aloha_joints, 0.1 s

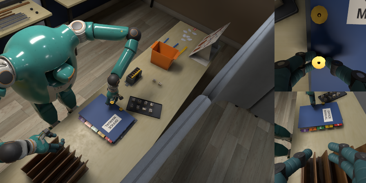R joints 35 61 6 110 108 -98 46, 399 -257 270, 0 68 -73, 100 -5 -4, 29, tips 0 -24 145, 12 23 146, -12 23 146. L joints 97 62 -107 122 -103 58 -9, 366 184 54, 1 0 -100, -3 -100 0, 15, tips 0 16 145, 12 -16 146, -12 -16 146. Torso joints 466. Base. Camera 811 -409 1152, -26 56 -78, 80 58 15
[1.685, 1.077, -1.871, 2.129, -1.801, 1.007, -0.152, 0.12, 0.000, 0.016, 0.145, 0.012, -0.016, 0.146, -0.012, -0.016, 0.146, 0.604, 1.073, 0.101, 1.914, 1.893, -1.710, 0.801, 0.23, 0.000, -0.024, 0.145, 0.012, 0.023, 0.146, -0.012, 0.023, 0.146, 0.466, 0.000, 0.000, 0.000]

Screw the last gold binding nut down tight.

[1.714, 1.076, -1.906, 2.133, -1.793, 0.980, -0.673, 0.00, 0.000, 0.001, 0.138, 0.012, -0.005, 0.142, -0.012, -0.004, 0.141, 0.604, 1.072, 0.101, 1.914, 1.892, -1.710, 0.802, 0.23, 0.000, -0.024, 0.145, 0.012, 0.023, 0.146, -0.012, 0.023, 0.146, 0.466, 0.000, 0.000, 0.000]
